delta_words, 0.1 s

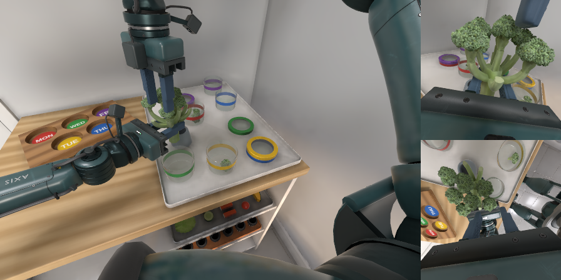R -104 196 324, -4 100 -7, 78 -1 -62, 41. L -96 297 384, 62 10 78, 78 0 -62, 33. Base. Head -21 43. Camera 1263, 0 69 73, 100 0 0

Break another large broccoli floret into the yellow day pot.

R left 1 down 18 near 1 tipaway 0 L up 1 tipaway 0 close 13 B500500500
